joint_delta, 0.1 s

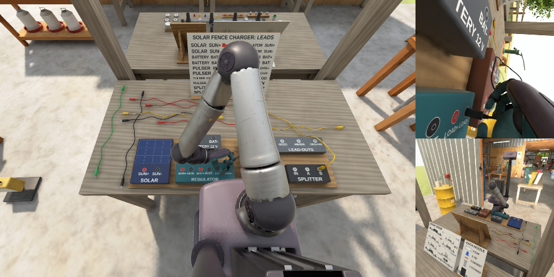R joints -15 61 40 123 119 -91 -49, 241 58 932, -50 -60 -62, 77 -64 0, 13, tips 17 27 106, 17 67 108, 6 44 74, -10 40 66, -22 39 59. Torso joints 776. Base. Head 0 62. Camera 7 155 1642, 47 0 -88, 0 -100 0

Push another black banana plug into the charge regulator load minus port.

R508466522489523475467499t500500500i500499500m500500501r500500500l501500500 B500500500
